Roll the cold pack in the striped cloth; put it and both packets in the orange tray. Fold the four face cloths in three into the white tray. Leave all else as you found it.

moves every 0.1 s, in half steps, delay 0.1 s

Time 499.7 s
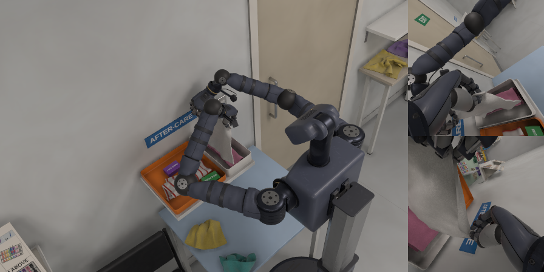C545 R459800581468589532429500429000t517541623i521556626m504553624r487550622l473553609e561786573 L492790546482597516432500427000t516458623i521443625m504444624r488448622l473446609e448788468

hold
hold
hold
hold
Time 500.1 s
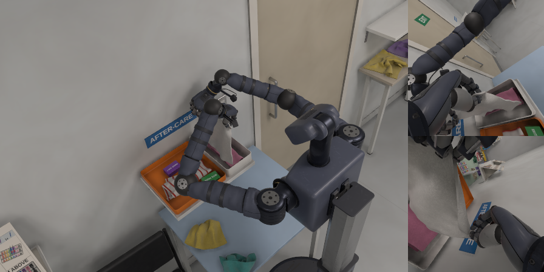C545 R459800581468589532429500429000t517541623i521556626m504553624r487550622l473553609e561786573 L492790546482597516432500427000t516458623i521443625m504444624r487448622l473446609e448788468

hold
R498504504498494498500 L498506500
R498510506494490494500 L496512502
R499516508495488492500 L496518504
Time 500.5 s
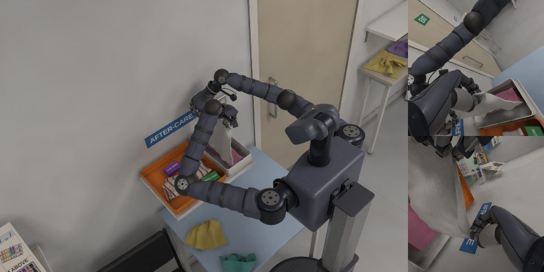C545 R458801581468590530431500427000t517541623i521556626m504553624r487550622l473553609e560785572 L492791546482597516432500427000t516458623i521443625m504444624r487448622l473446609e448788468

R501520510494490494500 L498520504
R511518515496494498500 L505520508
R523516519 L513516511
R533514524 L521512515
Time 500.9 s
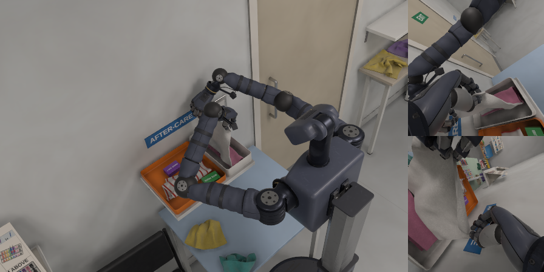C545 R459805583470592525436500423000t518541623i521557626m504553624r487550622l473553609e557785570 L491795547483597516432500427000t516458623i521443625m504444624r488448622l473446609e448791468

R534512526 L525512518
R531512524 L523514515e505498512
R525518520 L517516513
R517522513 L511520509
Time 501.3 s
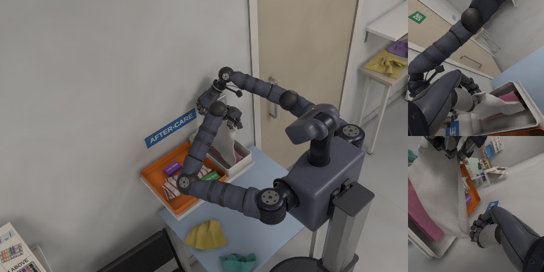C545 R467808589470592525436500424000t518541623i521557626m504553624r487550622l473553609e563789575 L496798551482597516432500427000t516458623i521443625m504444624r487448622l473446609e449791471

R511526509 L508526506
R508528506 L508528504
R506526504 L506526502
R504520502 L504520500
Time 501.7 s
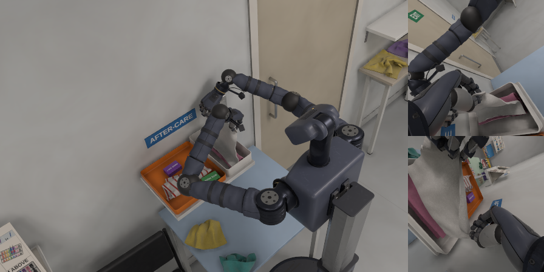C545 R469814591470592525436500424000t518541623i521557626m504553624r487550622l473553609e567794577 L498804552482597516432500427000t516458623i521443625m504444624r487448622l473446609e449794472

R502512500 L502512500
R500506500 L500506500
hold
hold
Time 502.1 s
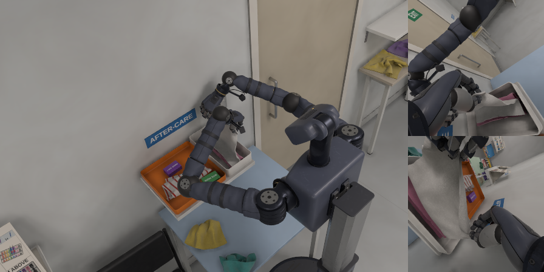C545 R469816591470592525436500424000t518541623i521557626m504553624r487550622l473553609e568796578 L498806553482597516432500427000t516458623i521443625m504444624r487448622l473446609e449796471

hold
hold
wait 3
R504502502 L502504500
R508504504 L506510502
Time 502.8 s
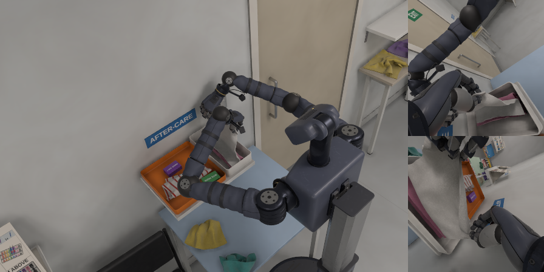C545 R469816591470592525436500424000t518541623i521557626m504553624r487550622l473553609e567796578 L498806553482597516432500427000t516458623i521443625m504444624r487448622l473446609e449796471

R510508507 L508518504
R508510506 L506526504
R502516502 L500530498
R494520496 L494530494
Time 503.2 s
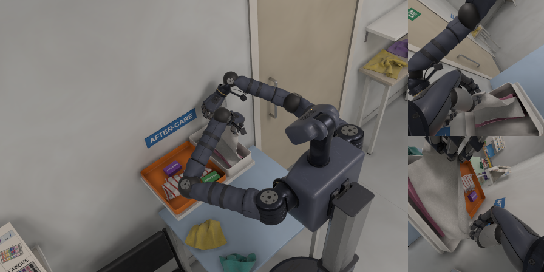C545 R471818592470592525436500424000t518541623i521557626m504553624r487550622l473553609e569797579 L499810553482597516432500427000t516458623i521443625m504444624r487448622l473446609e450798472

R489524489 L487528489
R485526485 L483528485
R485528487 L483528485
R485526487e490506495 L483528485
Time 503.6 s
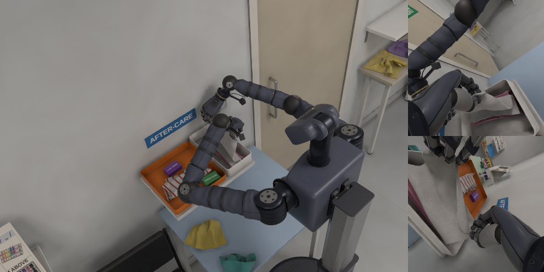C545 R469823591470592525436500423000t518541623i521557626m504553624r487550622l473553609e568800578 L497816551482597516432500427000t516458623i521443625m504444624r488448622l473446609e448802468

R485526487e488504495 L483526487
R483524487 L483524487
R483526485 L483522485
R483524485 L481522483
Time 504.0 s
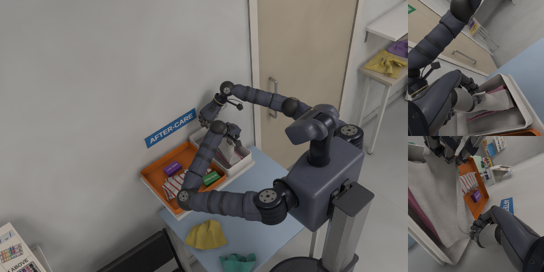C545 R465829588470592525436500423000t518541623i521557626m504553624r487550622l473553609e566802576 L493822548482597516432500427000t516458623i521443625m504444624r488448622l473446609e447806462

R483520487 L481520485
R485518487 L485518487
R489514491 L491512491
R494508496 L494506496
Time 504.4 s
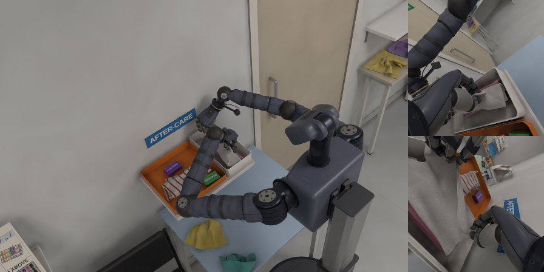C545 R461833585470592525436500424000t518541623i521557626m504553624r487550622l473553609e563804574 L489827545482597516432500427000t516458623i521443625m504444624r488448622l473446609e446808456

R498502498 L498502498
hold
hold
hold
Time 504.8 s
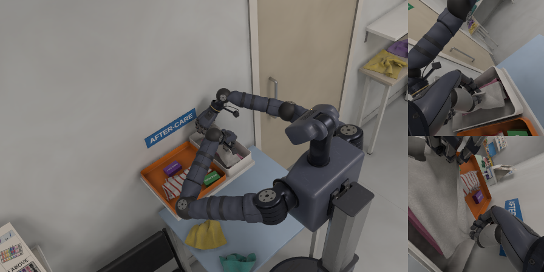C545 R460834584470592525436500424000t518541623i521557626m504553624r487550622l473553609e562804573 L488828544482597516432500427000t516458623i521443625m504444624r487448622l473446609e446809455

R502496500 L502496500
R504490502 L504490502
R508482506 L508482506
R511476509 L511476509
R513474511 L513472509
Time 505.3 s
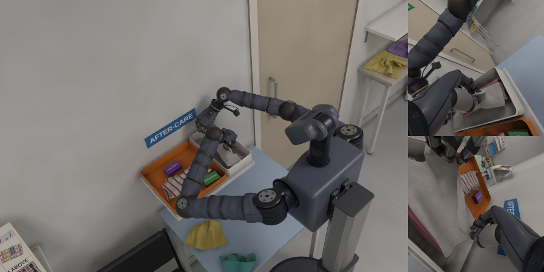C545 R461832585470592525436500424000t518541623i521557626m504553624r487550622l473553609e563803574 L489826545482597516432500427000t516458623i521443625m504444624r488448622l473446609e446808456

R515472511 L513474511
R515474511 L515474511
R515476511 L517476511
R515478511 L517476513
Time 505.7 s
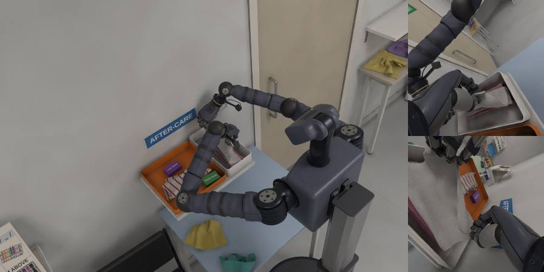C545 R464827587470592525436500424000t518541623i521557626m504553624r487550622l473553609e565801576 L492820547482597516432500427000t516458623i521443625m504444624r488448622l473446609e447805461

R517476513 L517476513
R517476515 L519478515
R519478513 L521478515
R517484513 L521482515
